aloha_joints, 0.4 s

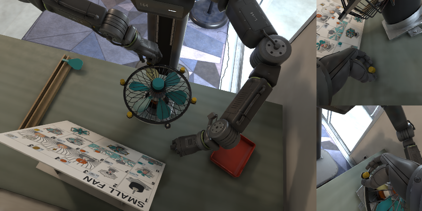R joints 105 33 -102 120 119 -48 -34, 350 19 150, 0 0 -100, -33 94 0, 29, tips 13 18 104, 20 60 105, 5 60 105, -8 34 55, -18 33 50. L joints 81 44 -96 67 122 -53 -62, 600 216 14, 0 0 -100, -32 95 0, 27, tips 12 -19 105, 20 -60 105, 5 -59 105, -8 -34 56, -18 -33 50. Torso joints 646. Base. Camera 793 144 732, -42 -7 -90, -25 97 4
[1.410, 0.763, -1.678, 1.177, 2.128, -0.930, -1.083, 0.34, 0.012, -0.019, 0.105, 0.020, -0.060, 0.105, 0.005, -0.059, 0.105, -0.008, -0.034, 0.056, -0.018, -0.033, 0.050, 1.835, 0.575, -1.784, 2.090, 2.076, -0.831, -0.586, 0.36, 0.013, 0.018, 0.104, 0.020, 0.060, 0.105, 0.005, 0.060, 0.105, -0.008, 0.034, 0.055, -0.018, 0.033, 0.050, 0.646, 0.000, 0.000, 0.000]

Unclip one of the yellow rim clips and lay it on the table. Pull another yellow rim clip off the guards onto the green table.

[1.407, 0.762, -1.678, 1.175, 2.128, -0.928, -1.085, 0.34, 0.012, -0.019, 0.105, 0.020, -0.061, 0.105, 0.005, -0.060, 0.105, -0.008, -0.034, 0.056, -0.018, -0.032, 0.050, 1.829, 0.576, -1.786, 2.091, 2.068, -0.828, -0.586, 0.26, 0.013, 0.023, 0.104, 0.020, 0.056, 0.105, 0.005, 0.055, 0.105, -0.008, 0.034, 0.055, -0.018, 0.033, 0.050, 0.647, 0.000, 0.000, 0.000]
